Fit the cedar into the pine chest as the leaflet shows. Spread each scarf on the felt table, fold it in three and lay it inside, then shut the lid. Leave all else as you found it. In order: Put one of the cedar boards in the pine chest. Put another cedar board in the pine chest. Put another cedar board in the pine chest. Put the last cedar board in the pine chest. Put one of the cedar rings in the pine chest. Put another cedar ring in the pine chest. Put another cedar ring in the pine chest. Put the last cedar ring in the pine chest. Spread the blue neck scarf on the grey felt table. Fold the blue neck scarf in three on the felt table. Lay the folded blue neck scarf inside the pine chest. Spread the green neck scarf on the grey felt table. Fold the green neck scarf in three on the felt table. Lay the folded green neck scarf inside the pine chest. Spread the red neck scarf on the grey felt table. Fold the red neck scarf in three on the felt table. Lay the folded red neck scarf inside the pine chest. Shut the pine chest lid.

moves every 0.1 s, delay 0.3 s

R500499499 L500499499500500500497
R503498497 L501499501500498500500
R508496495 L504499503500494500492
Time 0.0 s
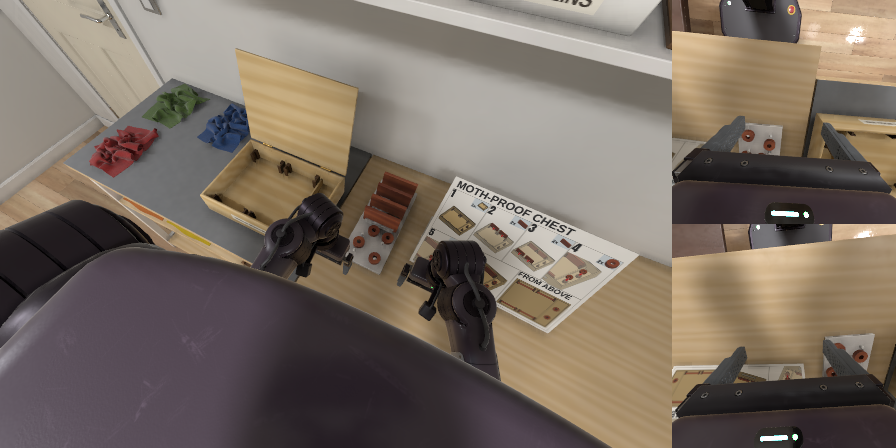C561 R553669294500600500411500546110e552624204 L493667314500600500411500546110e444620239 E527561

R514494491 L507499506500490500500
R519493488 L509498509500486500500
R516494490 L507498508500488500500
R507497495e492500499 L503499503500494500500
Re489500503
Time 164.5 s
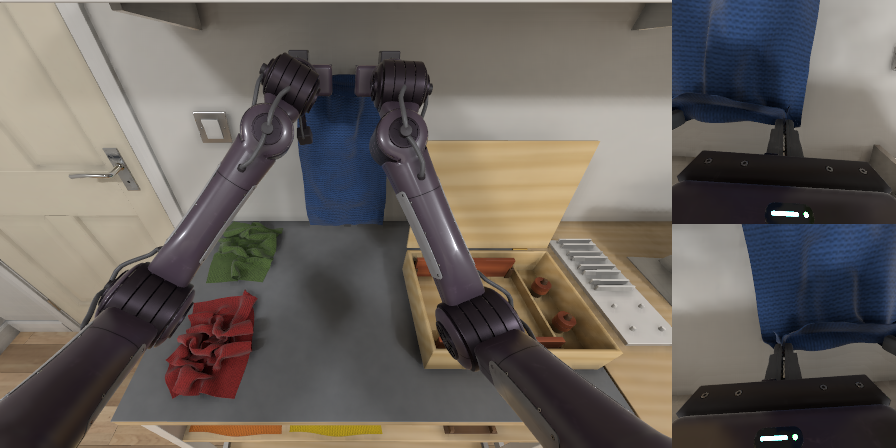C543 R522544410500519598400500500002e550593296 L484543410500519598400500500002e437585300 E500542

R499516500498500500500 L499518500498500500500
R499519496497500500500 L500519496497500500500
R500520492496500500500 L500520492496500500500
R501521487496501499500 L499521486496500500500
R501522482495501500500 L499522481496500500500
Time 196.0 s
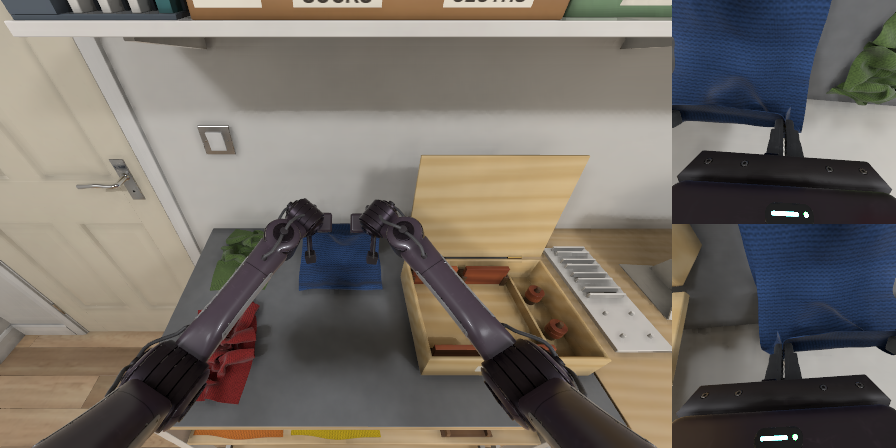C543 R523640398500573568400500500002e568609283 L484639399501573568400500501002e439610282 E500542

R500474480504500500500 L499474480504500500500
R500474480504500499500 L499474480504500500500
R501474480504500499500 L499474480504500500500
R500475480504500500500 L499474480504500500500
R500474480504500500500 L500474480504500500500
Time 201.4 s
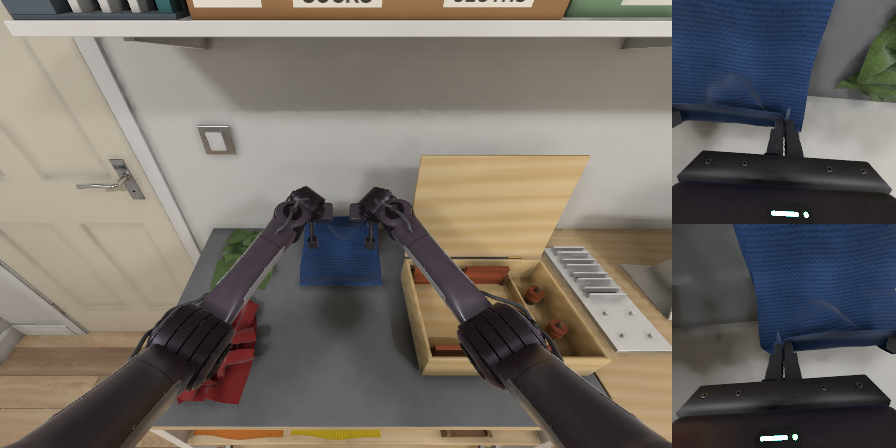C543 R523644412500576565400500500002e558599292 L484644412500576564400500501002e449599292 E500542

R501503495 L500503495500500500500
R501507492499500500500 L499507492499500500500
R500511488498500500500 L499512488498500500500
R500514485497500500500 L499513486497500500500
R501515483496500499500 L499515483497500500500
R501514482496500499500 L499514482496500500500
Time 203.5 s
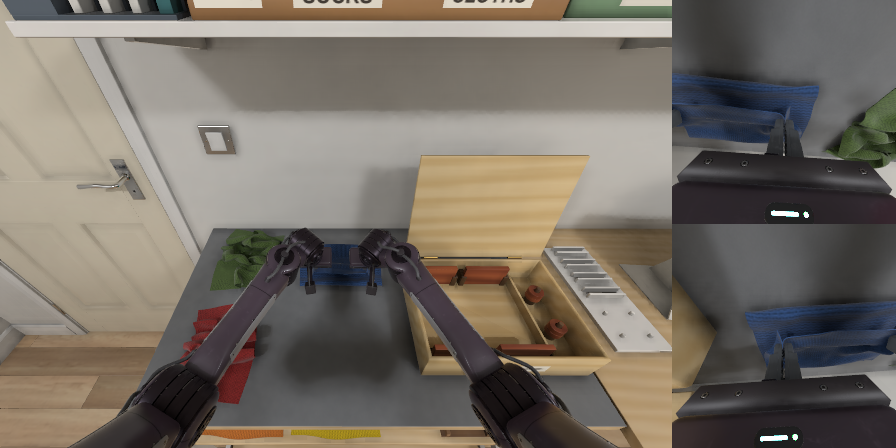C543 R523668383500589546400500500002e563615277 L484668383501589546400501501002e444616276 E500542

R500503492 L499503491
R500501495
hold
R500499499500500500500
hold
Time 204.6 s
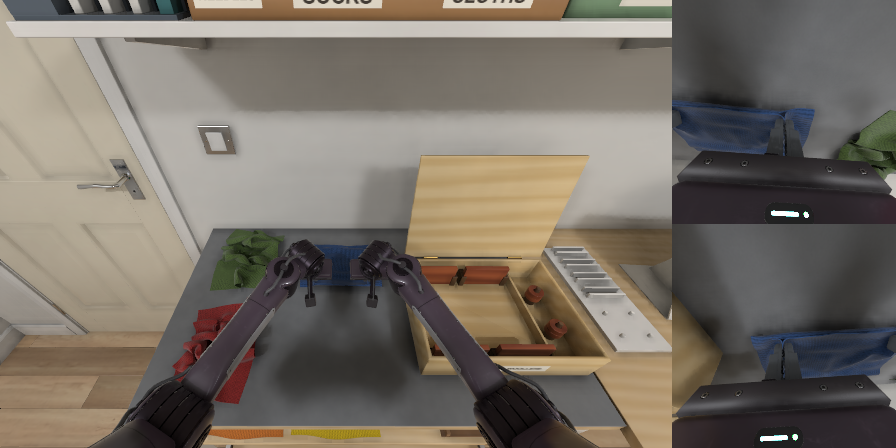C542 R523673377500590543400500500002e564618273 L484673377501590543400500501002e443619272 E500542

R500504498499500500510 L498501500500500500510
R502502499500500500507e502497505 L497500500500500500507
R504501499500500500513 L495499500500499500513
R506501499 L494499499
R504501499500500499510 L495499499500500500517
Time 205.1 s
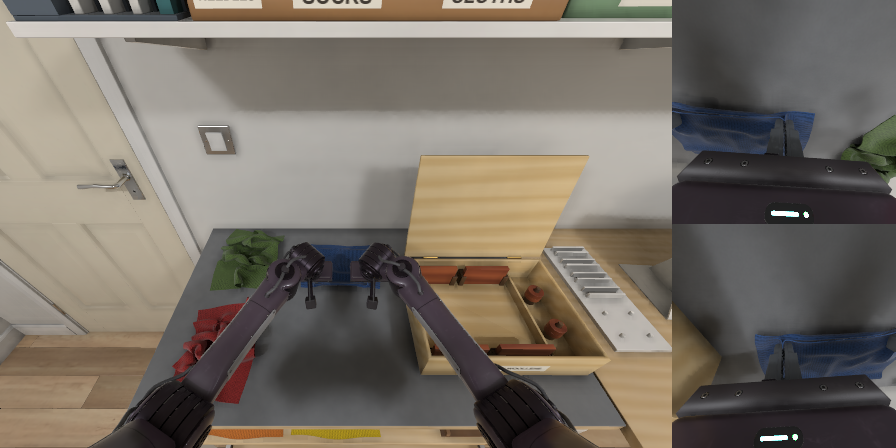C542 R523674377500590543400500500002e564618273 L484674377501590543400500501002e443619272 E500542

R505500499 L495500499
R507500499500500499520 L494500499500500501521
R504501499 L496499499
R503501499500500500508 L496499499500500500508
R504500499 L496499499
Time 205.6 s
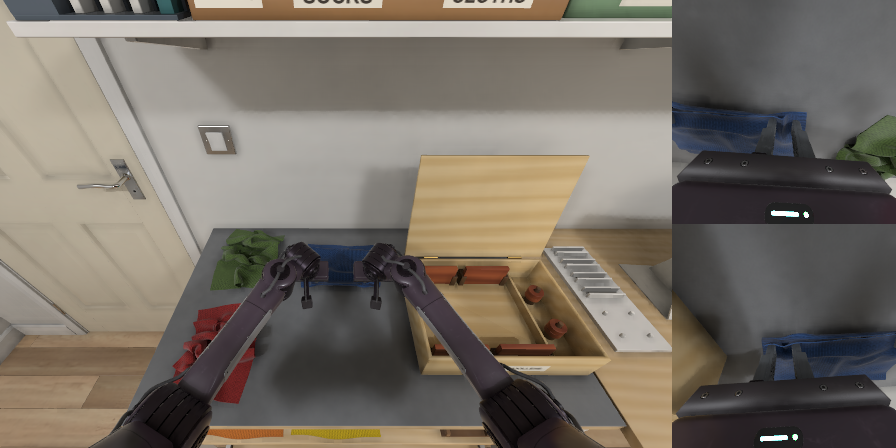C542 R526674377500590543400500500029e566618273 L481674377501591542400501501029e442619272 E500542

R503500499 L497499500
L498499500
hold
R500498499 L500497499
R501495499 L500494499500500500503
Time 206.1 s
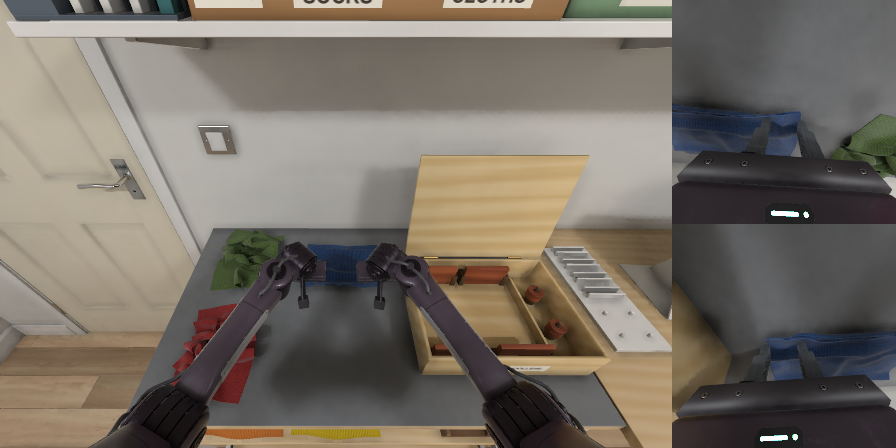C542 R528674377500590543400500500039e567618272 L479674377501591542400500501038e441619271 E500542

R502490499 L498490499
R502486499 L497486498
R502486499 L497486498
R502488499 L497488499
R502493499 L498493500
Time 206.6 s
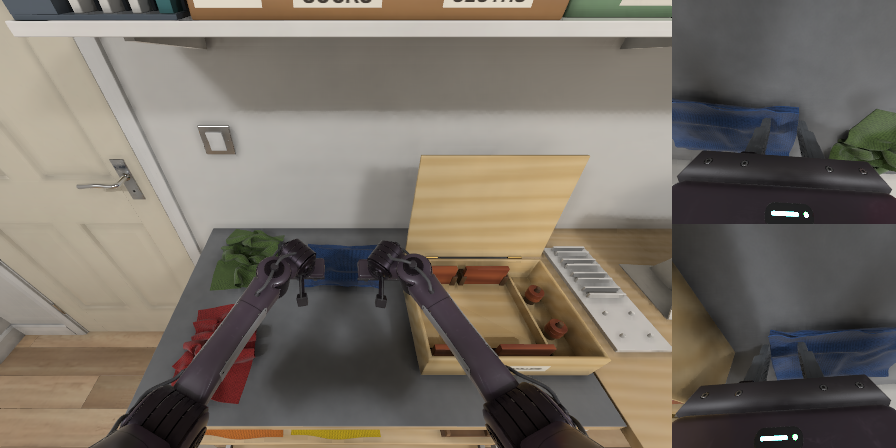C543 R529671377500590543400500500039e567618272 L479671377501591542400500501039e441619271 E500542

hold
hold
hold
R500498499
hold
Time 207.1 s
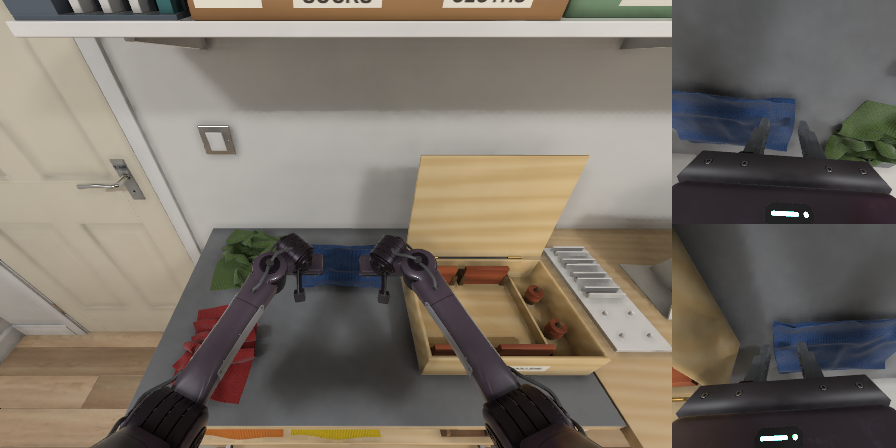C543 R530668377500590543400500500039e567618271 L478667377501591542400500501041e441619271 E500542

hold
L501499499
hold
hold
hold
R500506501498500502500 L499506502499500498500
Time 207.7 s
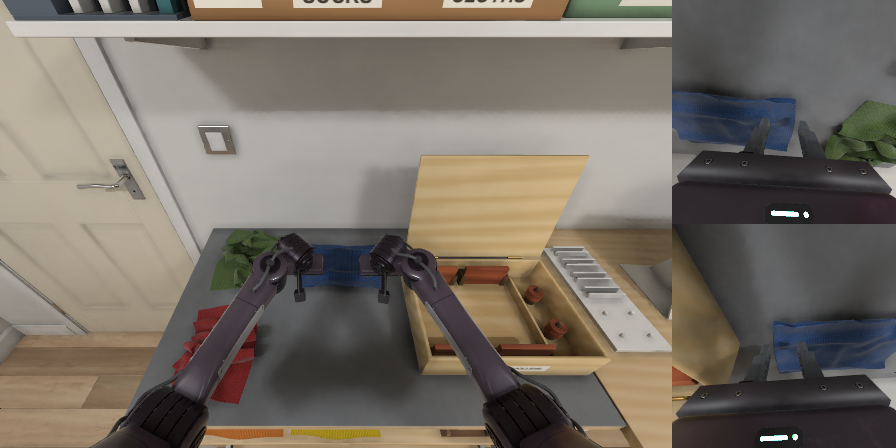C542 R530667377500590543400500500039e567618272 L478667377501591542400500501041e441619271 E500542

R500513503497500504500 L499512504498500497500
R500513503497500504500 L500513503497500496500
R500509500497500503500 L500510500497500496500
R499506498498500502500 L500507498498500498500
R499505498 L500505498
R500503499 L500503498
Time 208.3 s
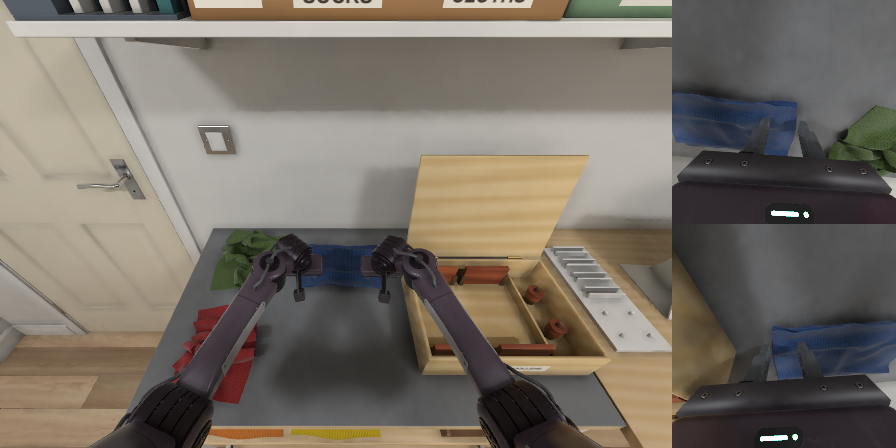C543 R530672378496592540400496500039e564618273 L478672378504592540400504500041e443619272 E500542

R501502499 L500502499
R501502499
R500502498500500500496 L499500499500500500491
R499501498 L500500499
R499501498500500500490 L501500499500500500488
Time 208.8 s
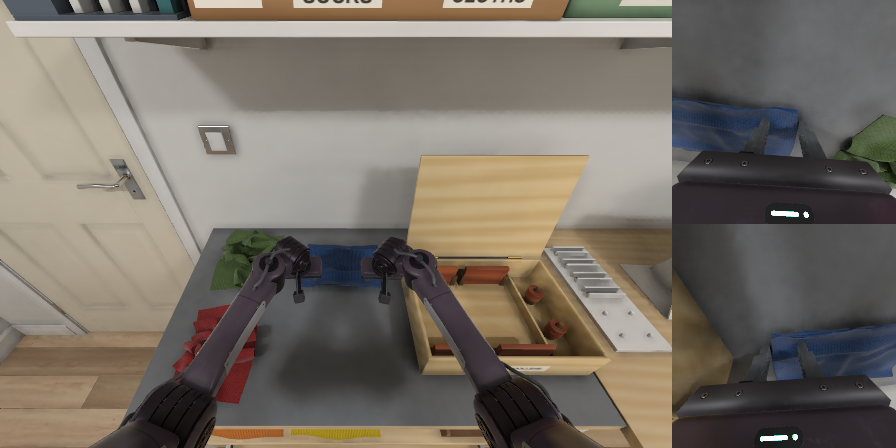C542 R530675378495592538400494500039e564618274 L478675378506592538400506500041e444618273 E500542

R498501498 L502500499
R497501498500500500490 L503499499
R497501499500500500493 L503500499500500500490
R496501499499500500490 L504500499500500500490
R496501498 L504500499500500500497
R496501498500500499496 L504500499500500500490
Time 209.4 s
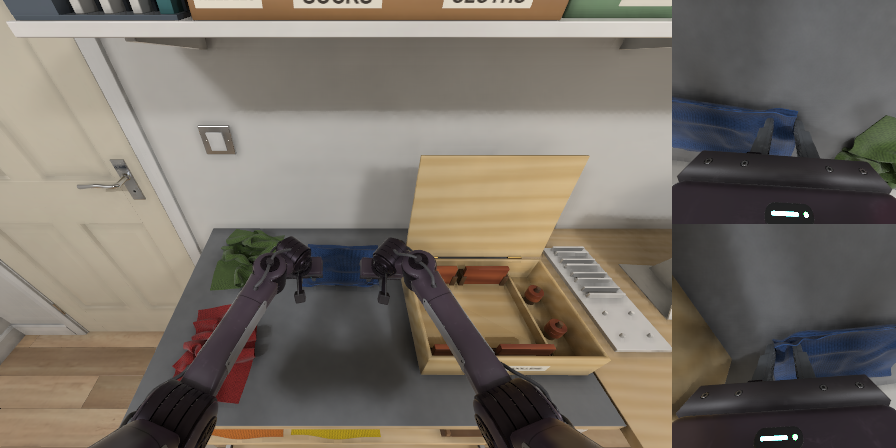C542 R529675378494592539400494500025e563618274 L479675378506592538400506500029e444618273 E500542

R495501498 L504500499
R496501498500500500496 L504500499500500500497
R496501498 L504500499
R497501498 L503500499500501500504
R497501498
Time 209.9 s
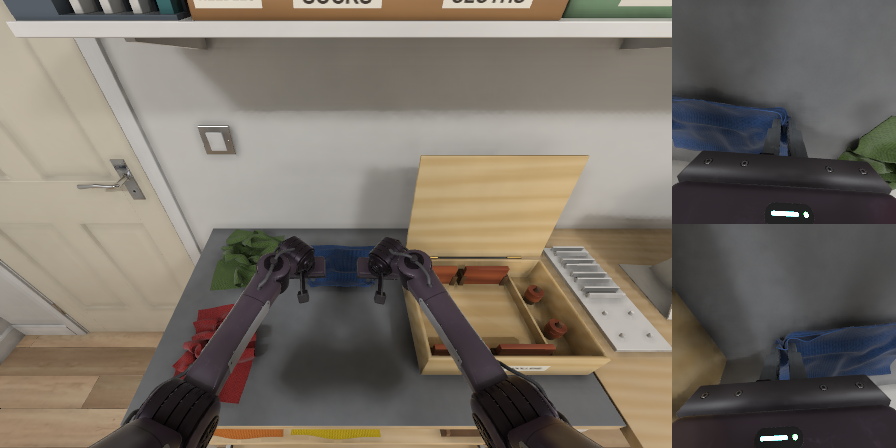C542 R527674378495592539400494500011e562617274 L481674378506592538400506500009e445618274 E500542

L502500498
hold
L501500499500500500495
R498501499
hold
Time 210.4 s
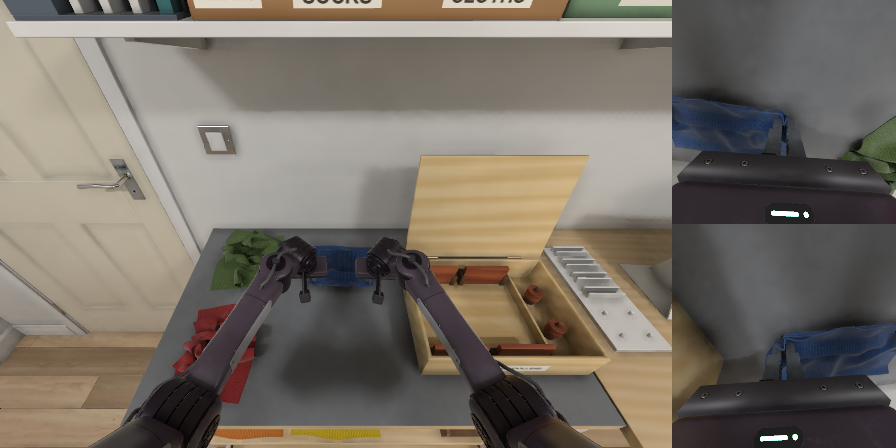C542 R526674378495592538400494500006e562617274 L482674378506592538400506501006e445618274 E500542

hold
hold
hold
hold
hold
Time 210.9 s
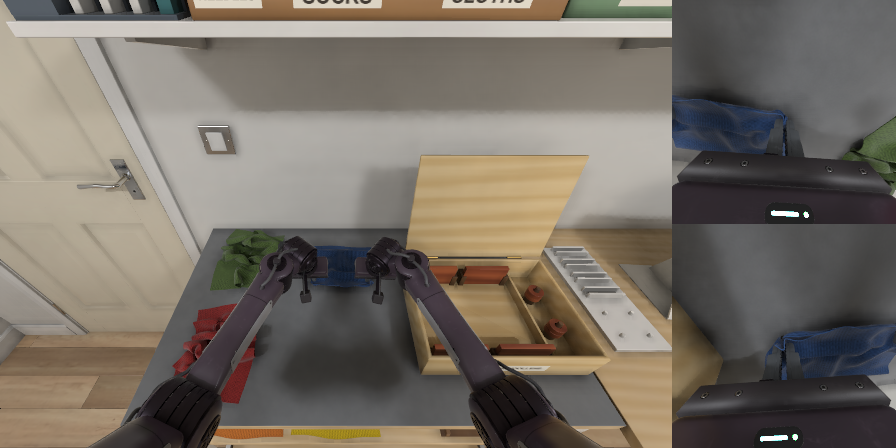C542 R525674378495592538400494500006e562617274 L482674378506592538400506501003e445618274 E500542

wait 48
R499497498 L500496499
R499492498501500500500 L500491498501500499500
R499485499503500500500 L500484498503500499500
R500480498504500500500 L500480498504500500500
R500478497504500500495 L500478497504500500500
R500479496503500500500 L499479496504499500500
R500479494504500500500 L499478494504499500500
R499478492505500500500 L500478491505500500500
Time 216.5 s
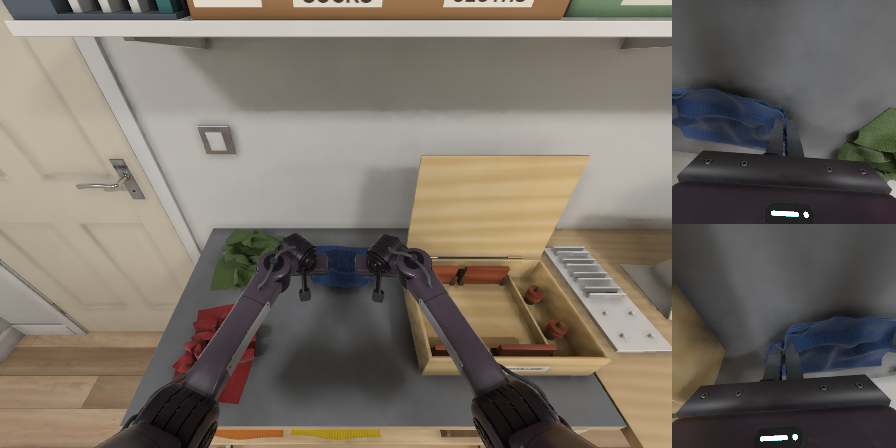C543 R525669378495591542400494500006e563618272 L483669378507591541400507501003e445619271 E500542

R499477488506501500500 L500478489506500500500
R500477487506501500500 L500478487506500500500
R500479486505500500500 L500478486505500500500
R500479487505500500500 L500479486505499500500
R500479487506500499500 L499479487506499500500
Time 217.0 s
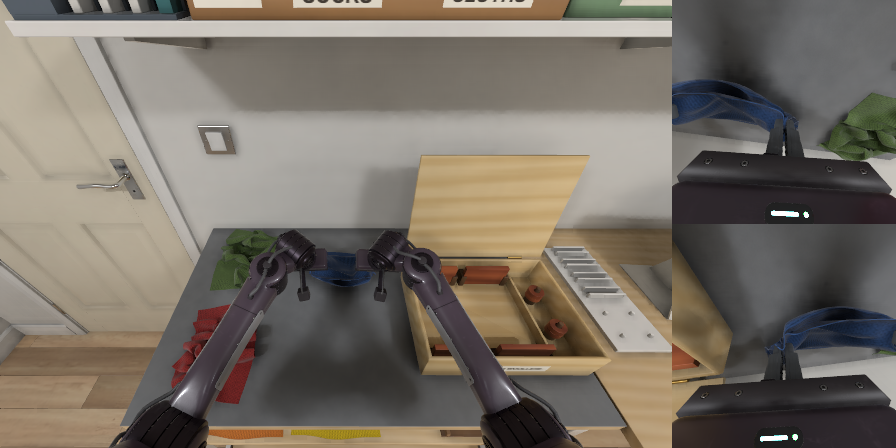C543 R525657374495587549400494500004e566621267 L482657374506587549400507501003e441622266 E500542

R500479486506500500500 L499479487506500500500
R500478486506501500500 L500478486506500500500
R500478486506501500500 L500478486506500500500
R500478486506500500500 L499479487505500500500
R500479487505500500500 L500480487505500500500
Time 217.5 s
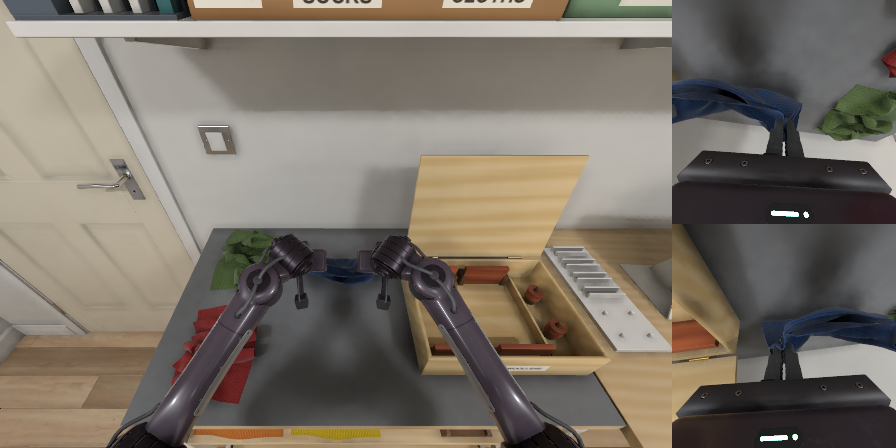C542 R525646367495581558400494500004e571624260 L482645367506581558400507501003e435624260 E500542

R500483490504500500500 L500482489505500500500
R499488492503500500500 L500487492503500500500
R500494495 L500494496
R500498498 L500498498
hold
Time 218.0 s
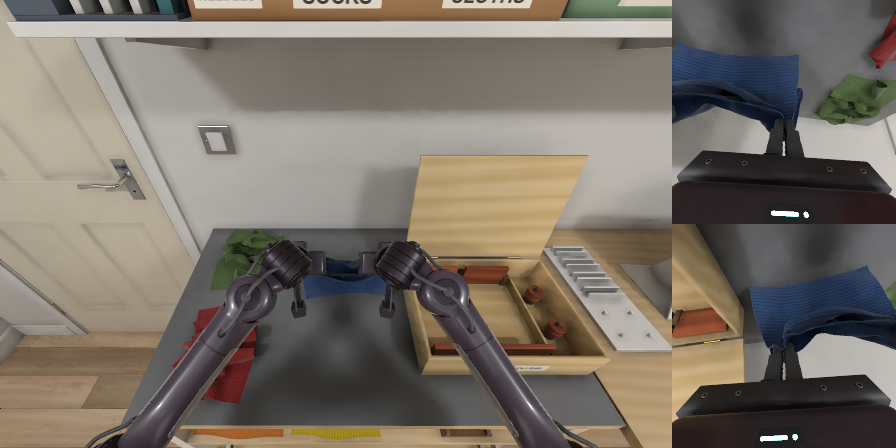C542 R525635361495575566400494500004e577624256 L482634361506575566400506501003e427624257 E500542

L500499499501500500500
hold
hold
hold
R500499499
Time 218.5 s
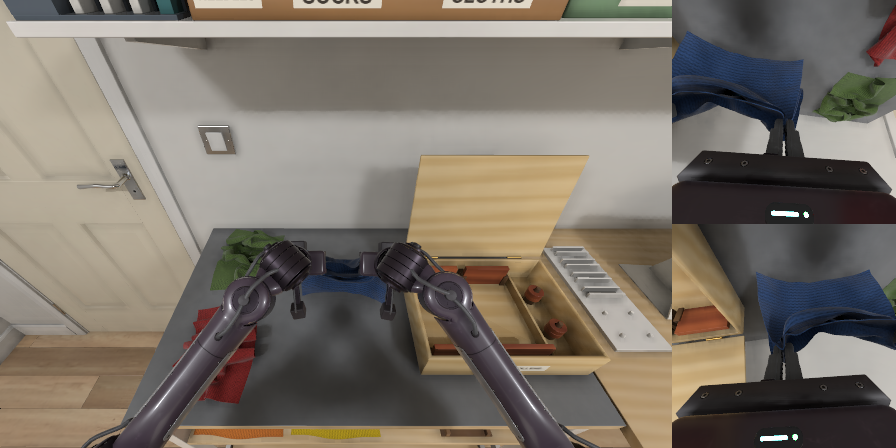C542 R525633360495574567400494500004e577624255 L482633360505574567400506501003e426624257 E500542

hold
hold
R500495499e504493505 L500495499e500495503
R500487499e504486505 L500488499e500487503
R501480499e500481502 L499480499e502482501
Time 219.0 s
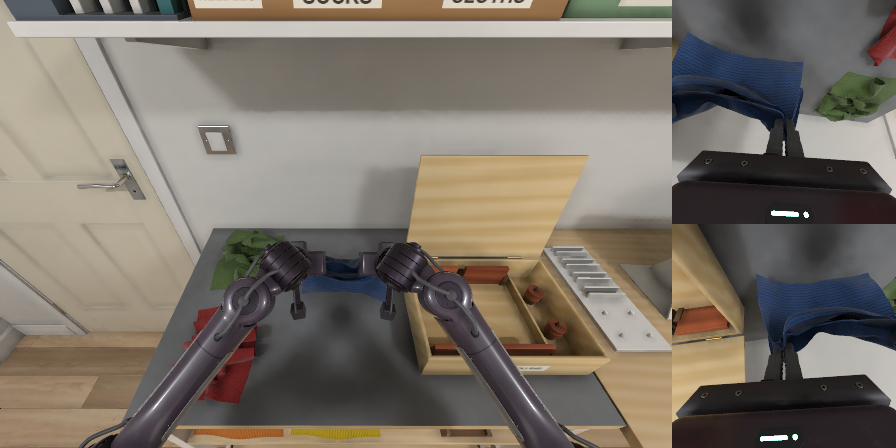C542 R525633360495574567400494500004e577624256 L482633360505574567400506501003e426624257 E500542

R500476498e496481500 L500475498e505480501
R500474498e496480501 L500474498e505480502
R500475499e497480501 L500476499e503480502
R500478500e500479501 L500479500e502479502
R499479499e501478501 L500478500e501479502
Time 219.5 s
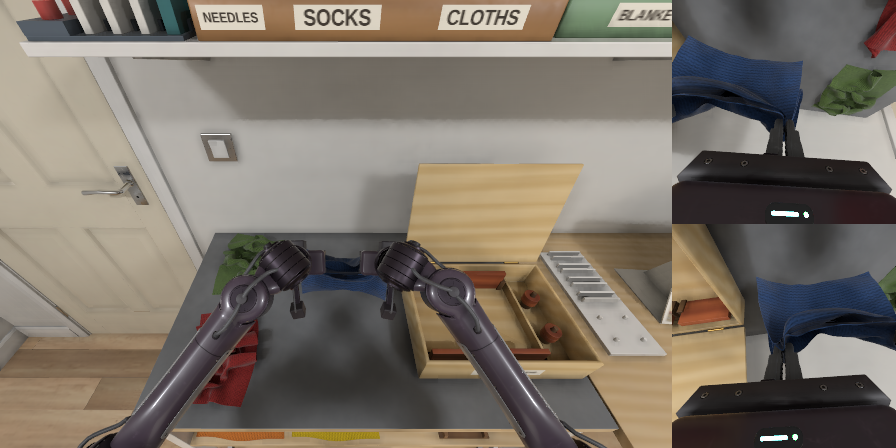C542 R525632360495574567400494500004e578624256 L482632360506574567400506501003e426624257 E500542

R500479499e501478502 L499478499e501479501
R500478499e501479501 L499478498e501479501
R500482499e503478501 L500482498e500479501
R500489498e506481501 L500489499e498482501
Re504490501 Le499492501
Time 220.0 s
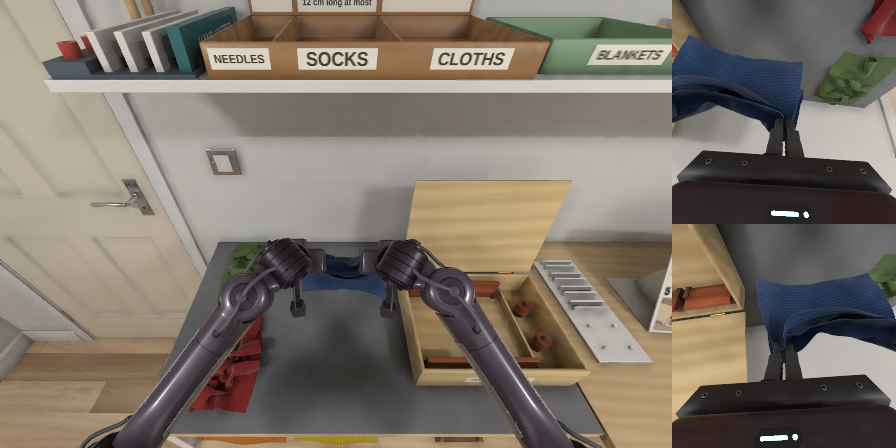C542 R525632360495574567400494500004e577623256 L482631360505574567400506501003e426623258 E500542

hold
hold
hold
hold
hold
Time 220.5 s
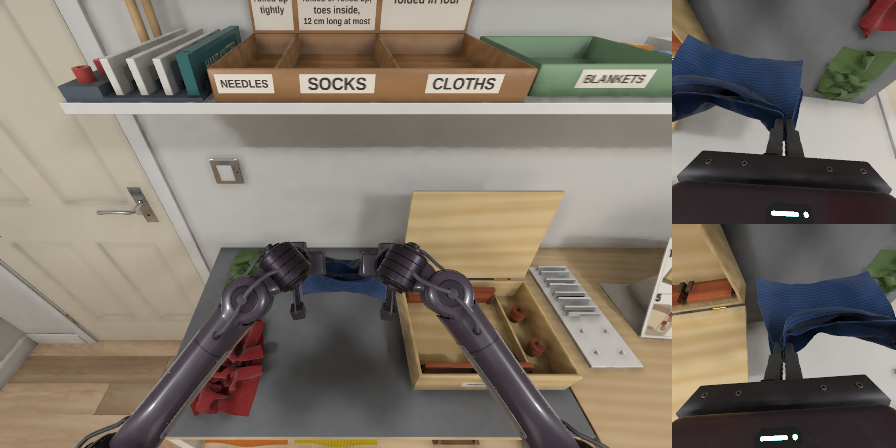C542 R525633360495574567400494500004e579623256 L482633360505574567400506501003e425624258 E500542

B500496500
B500488500
B500478500
B500469500
B500460500
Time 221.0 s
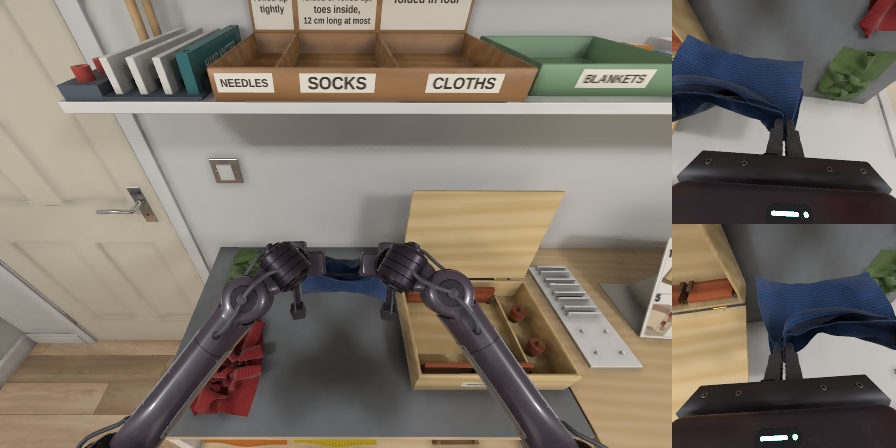C542 R525633360495574567400494500004e579623256 L483633360506574567400507501003e426624258 E500542

R503499499 B500453500
B500447501
B500443501
B500441501
B500440500
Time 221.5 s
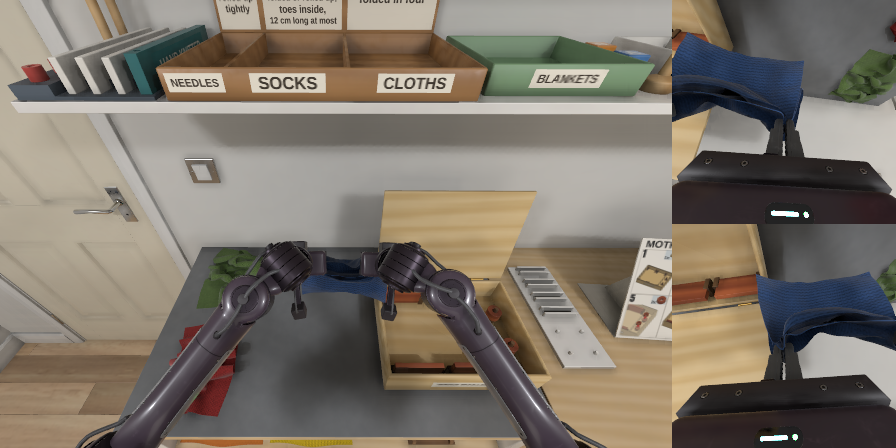C542 R525633360495574567400494500004e579623256 L483633360506574567400506501003e426624258 E500542

B500440500
B500441500
B500445500
B500450500
B500456501
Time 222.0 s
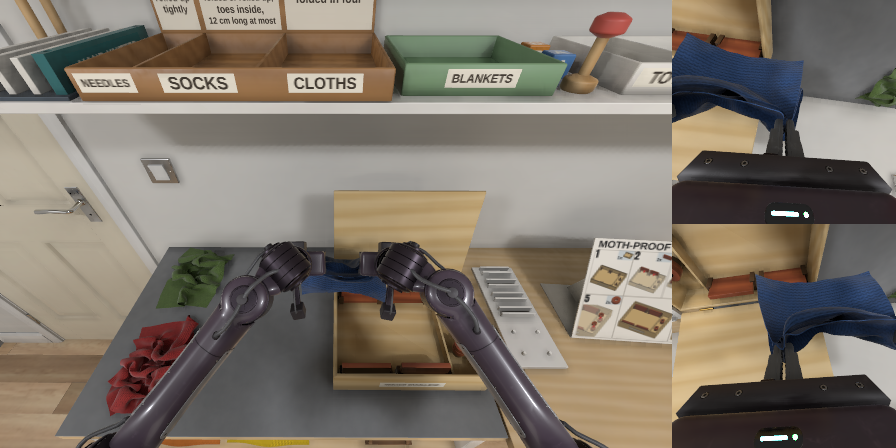C542 R525633360495574567400494500004e575623256 L482633360505574567400506501003e422624257 E500542

B500464501
B500473500
B500483500
B500492500
hold
